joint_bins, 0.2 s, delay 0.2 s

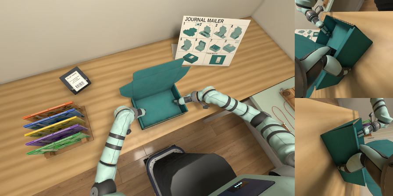R joints 34 41 -35 102 77 -61 -39, 506 -123 20, 46 1 -89, 3 100 3, 3, tips 12 28 104, 18 44 105, 5 45 105. L joints 45 40 -37 89 95 -81 -36, 518 139 21, 23 9 -97, 3 100 9, 17, tips 13 -26 103, 18 -56 104, 4 -56 105. Torso joints 245. Base. Camera 345 229 774, 30 -22 -93, -41 -91 9

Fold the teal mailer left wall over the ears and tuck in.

128 128 128 128 128 128 128 0 128 128 128 128 128 128 128 128 128 128 128 128 128 128 128 128 1 128 128 128 128 128 128 128 128 128 128 128 128 128
